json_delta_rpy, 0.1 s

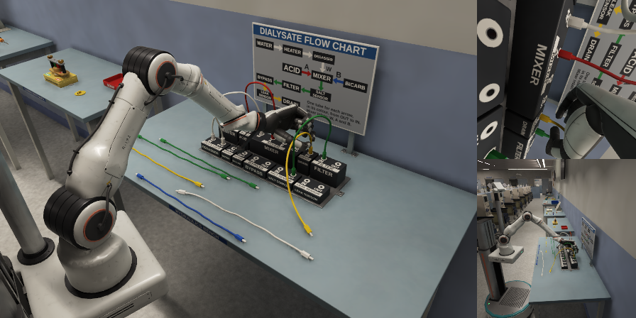R 829 69 114, 45 -82 -35, 87 50 -3, 9, tips 25 45 155, 25 89 157, 9 62 105, -14 57 94, -31 55 85. Base. Camera 18 -717 836, 44 69 -57, 82 -57 -5

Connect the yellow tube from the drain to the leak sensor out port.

{"arm": {"grip": 0.06}}
